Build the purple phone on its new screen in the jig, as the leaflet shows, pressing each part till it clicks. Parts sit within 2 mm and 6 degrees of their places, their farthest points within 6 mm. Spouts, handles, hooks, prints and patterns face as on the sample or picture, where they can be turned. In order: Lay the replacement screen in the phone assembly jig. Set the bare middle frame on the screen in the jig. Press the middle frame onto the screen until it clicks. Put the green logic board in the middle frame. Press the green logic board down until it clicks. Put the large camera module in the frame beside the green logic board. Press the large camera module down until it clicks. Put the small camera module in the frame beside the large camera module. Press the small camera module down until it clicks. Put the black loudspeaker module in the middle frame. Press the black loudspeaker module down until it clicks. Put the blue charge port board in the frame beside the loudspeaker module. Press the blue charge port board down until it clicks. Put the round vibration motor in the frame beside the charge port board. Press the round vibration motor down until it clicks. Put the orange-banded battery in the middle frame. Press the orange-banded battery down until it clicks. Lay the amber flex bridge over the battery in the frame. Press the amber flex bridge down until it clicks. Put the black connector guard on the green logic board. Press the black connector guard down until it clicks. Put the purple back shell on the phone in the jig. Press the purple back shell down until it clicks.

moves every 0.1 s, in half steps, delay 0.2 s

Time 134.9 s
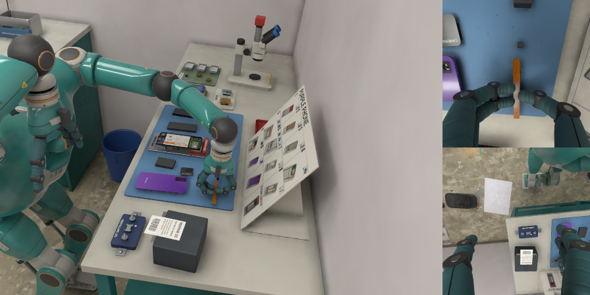C537 R421623394500600500514500599126t500425646i512574647m488574647e388598335 L507688444496600500599504489003t500511630i512491631m488491632e464633503

hold
hold
Li500501499
hold
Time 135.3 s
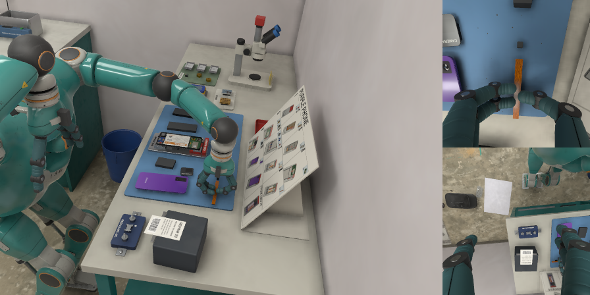C537 R421623394500600500514500599126t500425646i512574647m488574647e388598335 L508688444496600500599504489002t500511629i512492630m488492630e464633503

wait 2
L500498500
L500496500
L500492500
L500478500500506500500
L498464502500514500500
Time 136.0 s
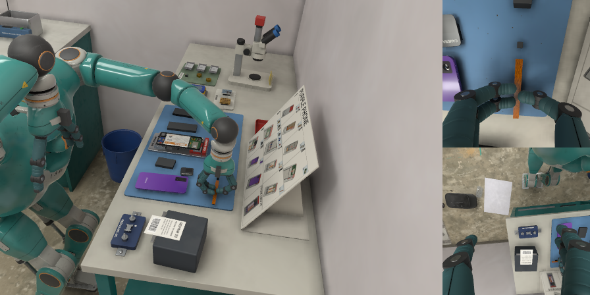C537 R421623394500600500514500599126t500425646i512574647m488574647e388598335 L508688444496600500599504489002t500511629i512492630m488493630e464633503

L492458511500524500500
L487460524500530500500
L481472535500534500500
L473486544500536500500
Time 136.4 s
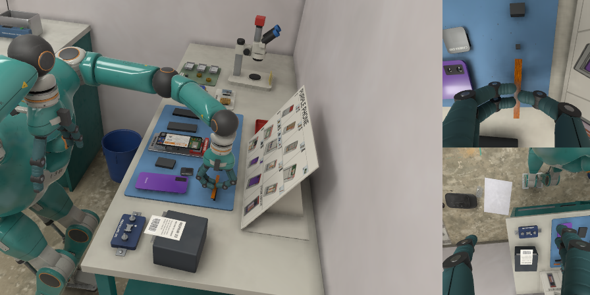C537 R421623394500600500514500599126t500425646i512574647m488574647e388598335 L507681445496600501598504479002t500511629i512492630m488493630e464629505

L468496549500534502500
L469500551500534502500
L470502549500536500500
L470500547500534500500
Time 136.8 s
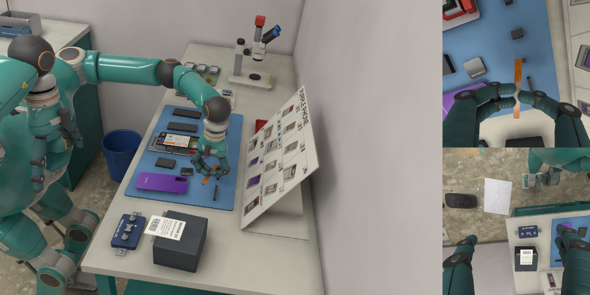C537 R421623394500600500514500599126t500425646i512574647m488574647e388598335 L501677454497600501589503455002t500511629i512492630m488493630e466628518

L470500549502534502500
L470500549502536502500
L470500549500534502500
L470500549500534502500
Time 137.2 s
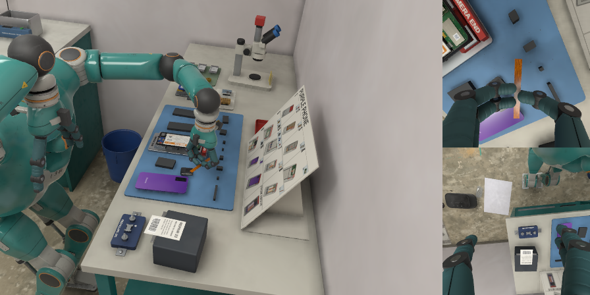C537 R421623394500600500514500599126t500425646i512574647m488574647e388598335 L495677465498600502574503433002t500511629i512492630m488493630e465628531

L470500547500534500500
L470500547500534500500
L470500549500534502500
L470500549502534502500
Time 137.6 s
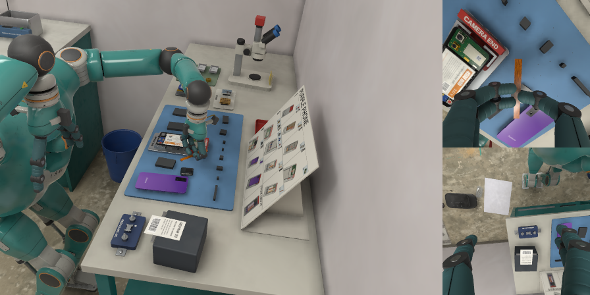C537 R421623394500600500514500599126t500425646i512574647m488574647e388598335 L488677475499600502554503416002t500511629i512492630m488493630e463629544

L470500547502534500500
L470500547500534500500
L470500549500536502500
L470500549500536502500
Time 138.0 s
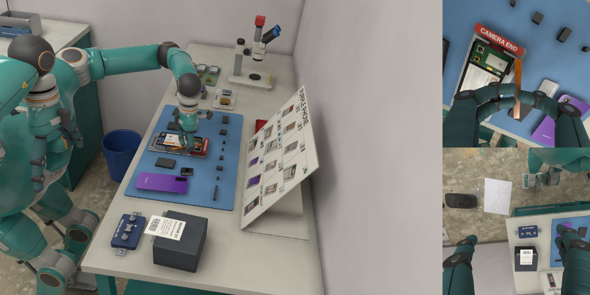C537 R421623394500600500514500599126t500425646i512574647m488574647e388598335 L482677486500600503530503405002t500511629i512492630m488493630e459628555

L470506547500534500500
L473512544500532500500
L482522529500526502500
L491528515500516502500
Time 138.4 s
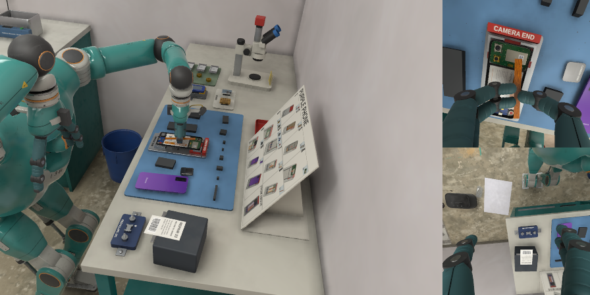C537 R421623394500600500514500599126t500425646i512574647m488574647e388598335 L475678497501600503504503400002t500511629i512492630m488493630e453628566

L497520505500508500500
hold
hold
hold
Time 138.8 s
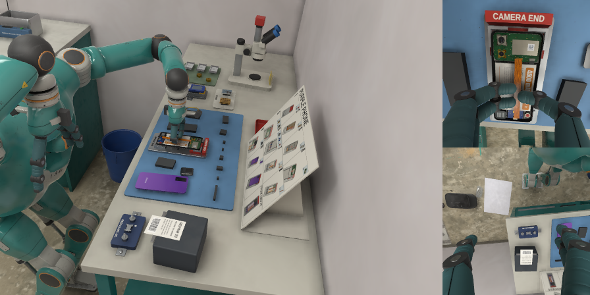C537 R421623394500600500514500599126t500425646i512574647m488574647e388598335 L472683501500600503490503401002t500511629i512492630m488493630e450629571

hold
L500502498500502500500
L500504500500506500500
L500506500
L500508500
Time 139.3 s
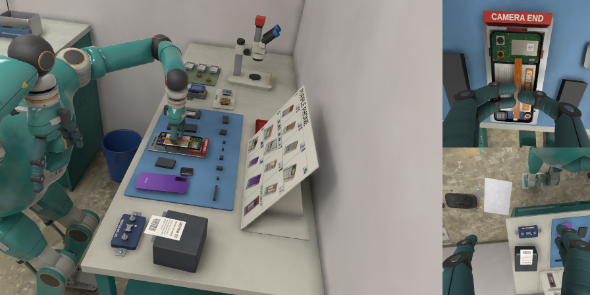C537 R421623394500600500514500599126t500425646i512574647m488574647e388598335 L473683501501600503489503401002t500511629i512492630m488493630e450629571

hold
L500504500
hold
L500502500
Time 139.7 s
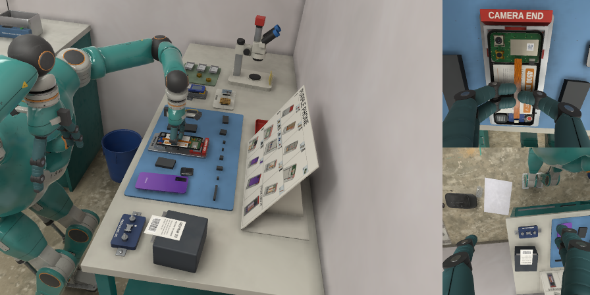C537 R421623394500600500514500599126t500425646i512574647m488574647e388598335 L473684501501600503487503401001t500511629i512492630m488493630e450630571

hold
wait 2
Li500501500
Lt500501500i500498500m500498500
Lt500504501i500495501m500494501
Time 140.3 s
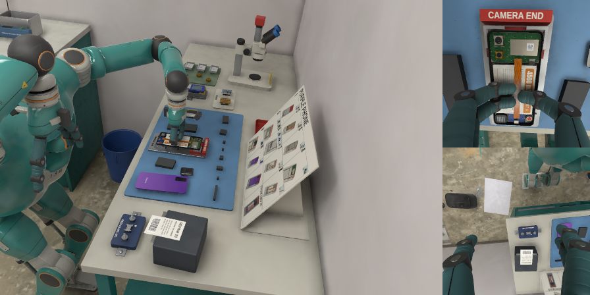C537 R421623394500600500514500599126t500425646i512574647m488574647e388598335 L473684501501600503487503401001t500511629i512492630m488493630e450630571

Lt500505501i500494501m500493501
Lt500505501
Lt500505501i500496500m500496500
Li500497500m500497500
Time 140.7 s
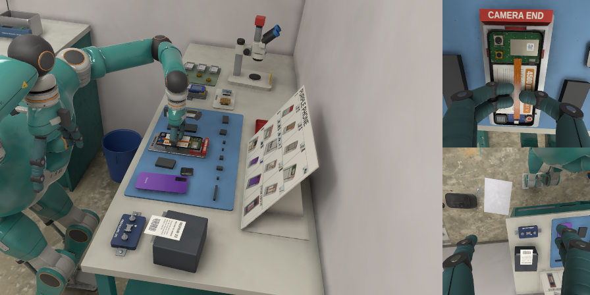C537 R421623394500600500514500599126t500425646i512574647m488574647e388598335 L473684501501600503487503401008t500513629i512488630m488488630e450630571

hold
Li500499500m500499500
Lt500502502
Li500501500m500501500
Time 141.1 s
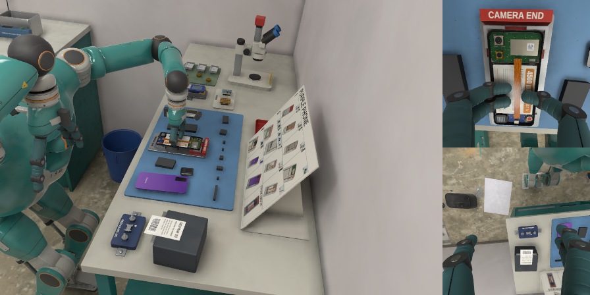C537 R421623394500600500514500599126t500425646i512574647m488574647e388598335 L473684501501600503487503401014t500516629i512485630m488485630e450630571

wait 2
L500494498t500501502
L501490496500498500500
L500490490498496502500e503490496
L499496485496496501500t500499499
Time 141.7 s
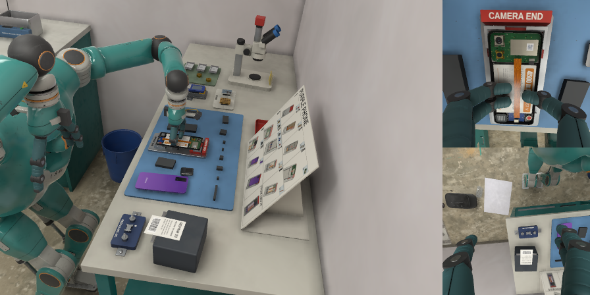C537 R421623394500600500514500599126t500425646i512574647m488574647e388598335 L473683501501600502487503401015t500517630i512486630m488486630e450630571

L500500488t500498499
L500504492498498500500
L501510496t500499499
L500514498
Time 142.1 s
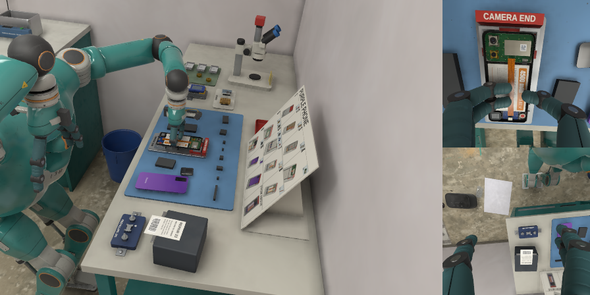C537 R421623394500600500514500599126t500425646i512574647m488574647e389598335 L472683498500600500490500401014t500516630i512486630m488486630e450629570

L500516500
L500520500
L500526500i500499501
L500532500t500501502i500499502m500499502
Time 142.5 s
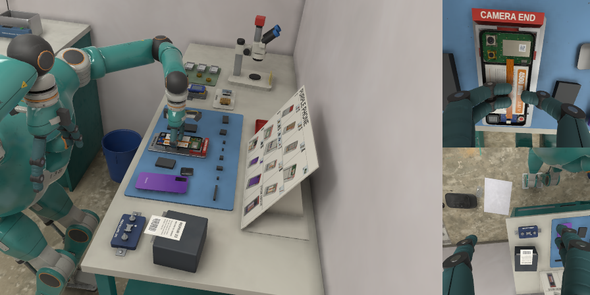C537 R421623394500600500514500599126t500425646i512574647m488574647e389598335 L473684498501600500490500400012t500515628i512486629m488486629e451630570

L500536502
L500542502t500501504m500500503
Li500499503
Lt500502505m500500504
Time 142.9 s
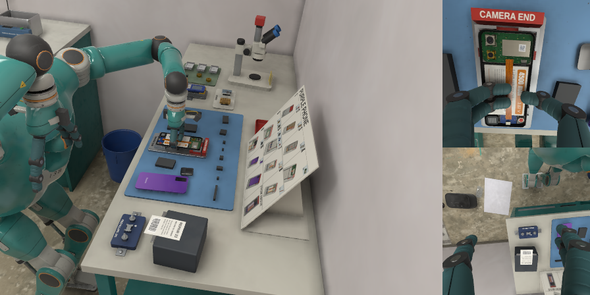C537 R421623394500600500514500599126t500425646i512574647m488574647e388598335 L473685498502600499490499400013t500515627i512485629m488485628e450630570

L500542502i500500504
L500540502t500502506m500500505
L500526502i500500505
L500510502t500503507m500500506
L500492502
L500476500i500499503
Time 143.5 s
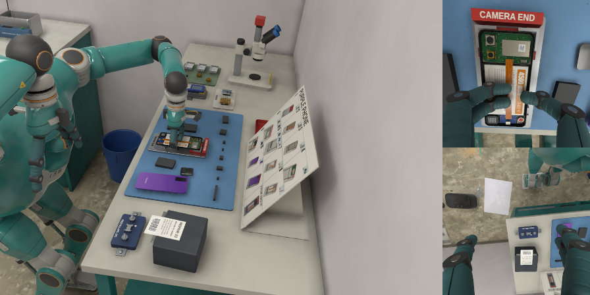C537 R421623394500600500514500599126t500425646i512574647m488574647e388598335 L473684498501600499490499400012t500514628i512486630m488485630e450630570

L500468500t500503502i500499500m500499500
L500472500t500499497i500500497m500500497
L500484500
Lt500498496
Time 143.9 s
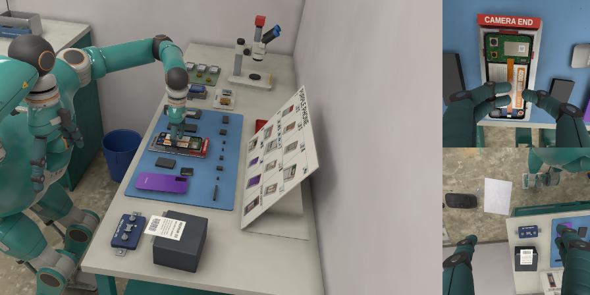C537 R421623394500600500514500599126t500425646i512574647m488574647e389598335 L473680498500600500490500400015t500517634i512485634m488485634e451628569

Lm500500499
hold
hold
L505502487500512500500t500509500i500492500m500492500
L509500475500526500500t500516501i500485500m500485499
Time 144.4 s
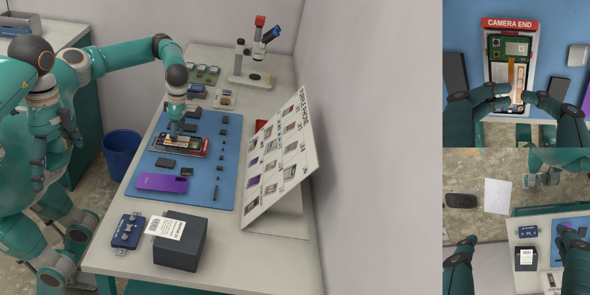C537 R421623394500600500514500599126t500425646i512574647m488574647e389598335 L473678498500600500490500400013t500515629i512485631m488485631e451627569

L512500470500534500500
L512500470500536500500t500509501m500491500
L512500470500536500500
L512500470500538500500t500501500
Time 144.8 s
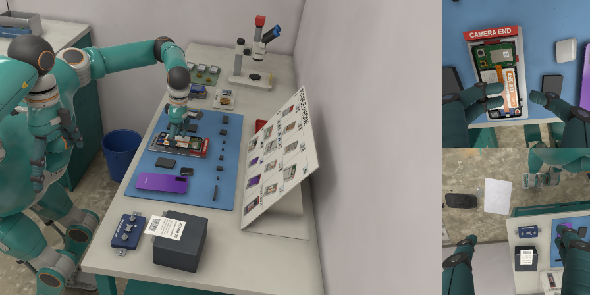C537 R421623394500600500514500599126t500425646i512574647m488574647e389598335 L474678493500600500471500404039t500529630i512473631m488473630e453629565

L512500470500538500500t500500499m500499500e516500469
L510500469500536498500e514494472
L510500469500536498500e514500470
L512500470500538500500
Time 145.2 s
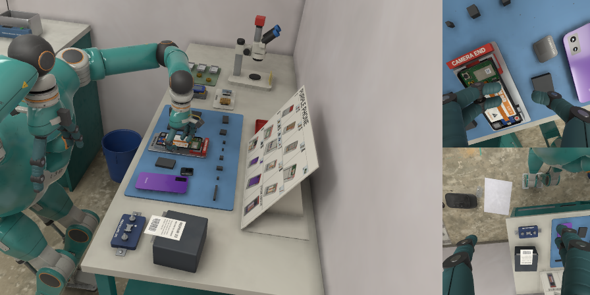C537 R421623394500600500514500599126t500425646i512574647m488574647e389598335 L477678486500600500445500416044t500531630i512470631m488471631e457629559

L512500470500538500500
L512498470500536500500
L510500469500536500500
L512500470500536500500
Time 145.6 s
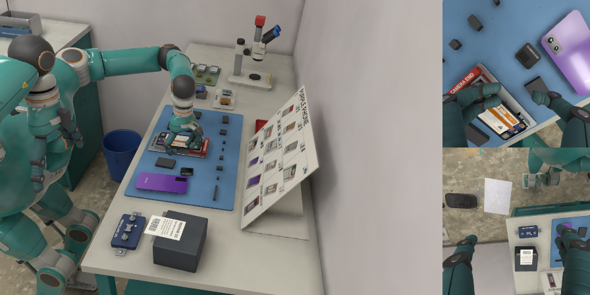C537 R421623394500600500514500599126t500425646i512574647m488574647e389598335 L480677479501600500424501435044t500531630i512470631m488470631e460630552

L512500472500538498500
L512502472500538498500
L510508471500536500500
L509514473500536500500
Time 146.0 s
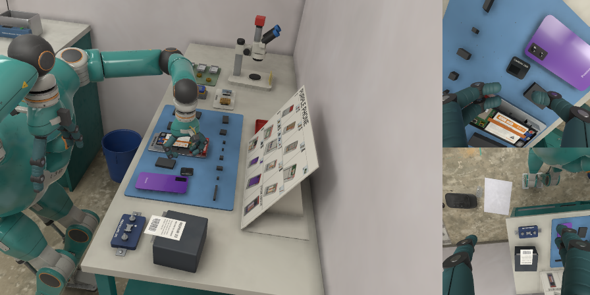C537 R421623394500600500514500599126t500425646i512574647m488574647e389598335 L482677473502600500409502459044t500531630i512470631m488470631e463630545

L508520479500538500500
L505526487500536500500
L502530492500530500500
L500528498500520500500
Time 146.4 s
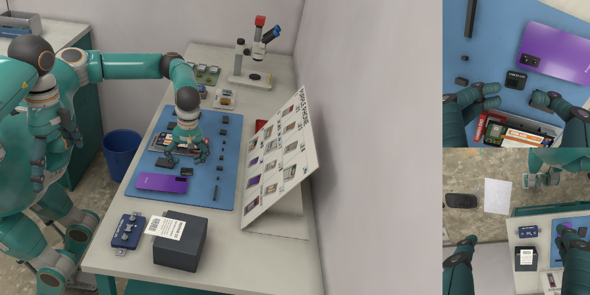C537 R421623394500600500514500599126t500425646i512574647m488574647e389598335 L484681468501600500401501486044t500531630i512470631m488470631e464632540

L500518500500510500500
hold
hold
hold
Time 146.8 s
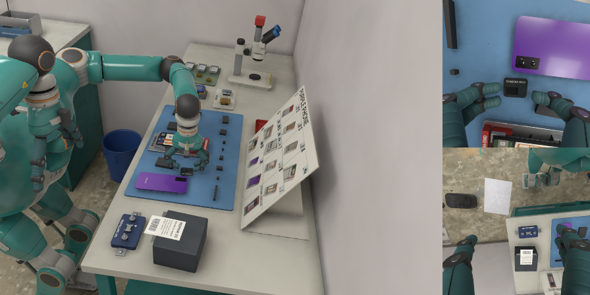C537 R421623394500600500514500599126t500425646i512574647m488574647e389598335 L484686467501600500400501499044t500531630i512470631m488470631e464635539

hold
L502510500500502500500
L504520501
L504522501
L502516500
hold
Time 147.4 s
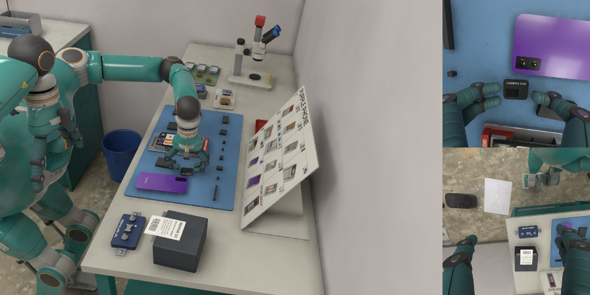C537 R421623394500600500514500599126t500425646i512574647m488574647e389598335 L484688467502600500400502500044t500531630i512470631m488470631e464636539

hold
L500500500
hold
Lt500495500i500504500m500504500
Lt500494500i500505500m500505500
Li500505500m500505500
